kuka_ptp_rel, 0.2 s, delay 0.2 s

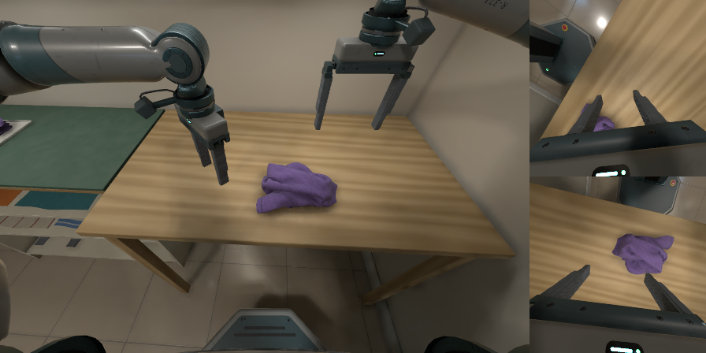R joints 110 40 -85 108 -69 103 -110, 538 -195 212, 0 0 -100, 0 100 0, 128. L joints 106 35 -91 123 105 -90 38, 477 128 115, 0 1 -100, 76 65 0, 72. Torso joints 551. Base. Head 0 48. Camera 134 0 474, 67 0 -75, 0 -100 0

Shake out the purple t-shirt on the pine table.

L: PTP_REL {A1 -0.98, A2 -3.85, A3 0.63, A4 -0.06, A5 -0.77, A6 0.32, A7 -4.04}
L: GRIP(59.0)
